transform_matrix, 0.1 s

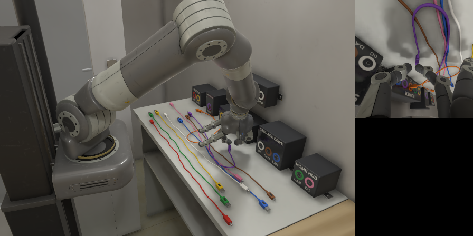R 568 150 49, 15 40 -91, -93 36 1, 7, tips 0 -18 176, 30 121 160, 0 13 178, -30 125 157. Camera 123 -699 648, 22 85 -47, 97 -25 0
matrix: -0.334 -0.931 0.146 0.568 -0.842 0.365 0.398 0.150 -0.424 0.009 -0.906 0.049; gripper: 0.007; thumb: 0.000 -0.018 0.176; index: 0.030 0.121 0.160; middle: 0.000 0.013 0.178; ring: -0.030 0.125 0.157

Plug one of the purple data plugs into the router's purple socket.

matrix: -0.334 -0.931 0.148 0.571 -0.842 0.365 0.397 0.147 -0.423 0.008 -0.906 0.044; gripper: 0.000; thumb: 0.000 -0.007 0.172; index: 0.030 0.122 0.159; middle: 0.000 -0.005 0.171; ring: -0.030 0.122 0.160
